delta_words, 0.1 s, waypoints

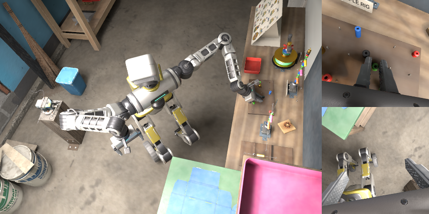R -339 1034 452, 0 100 0, -83 0 -56, 110. L 363 1355 836, 71 71 -5, -8 0 -100, 16. Base. Camera 1388, -16 84 52, 98 19 0

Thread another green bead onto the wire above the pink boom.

R up 1 L right 0 tipaway 0 close 7 B500500500
